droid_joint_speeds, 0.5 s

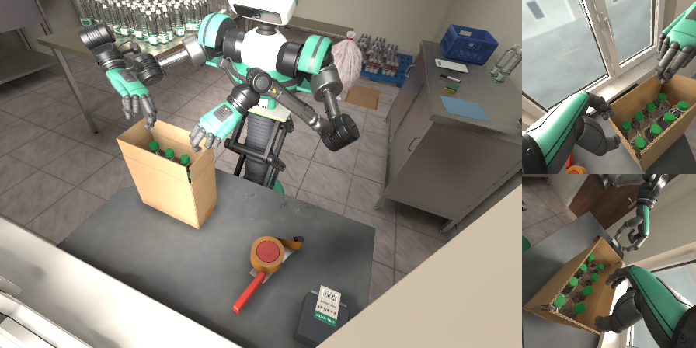R joints 68 38 -30 90 86 -97 -52, 533 -175 357, 25 -1 -97, 3 100 -1, 62, tips 15 8 124, 24 85 125, 6 86 125, -10 41 66, -22 39 60. L joints 68 35 -44 108 60 -81 48, 523 42 352, -1 -35 -94, -96 25 -8, 37, tips 15 -21 124, 24 -73 125, 6 -73 125, -10 -40 66, -22 -39 60. Torso joints 293. Base. Camera 967 372 792, -66 -23 -72, -41 91 8

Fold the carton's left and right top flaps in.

[0.00, 0.00, 0.00, 0.00, 0.00, 0.00, 0.00, 0.35, 0.000, 0.000, 0.000, 0.000, 0.000, 0.000, 0.000, 0.000, 0.000, 0.000, 0.000, 0.000, 0.000, 0.000, 0.000, -0.15, 0.17, 0.16, 0.10, 0.04, -0.04, 0.35, 0.62, 0.000, 0.000, 0.000, 0.000, 0.000, 0.000, 0.000, 0.000, 0.000, 0.000, 0.000, 0.000, 0.000, 0.000, 0.000, 0.000, 0.000, 0.000, 0.000]
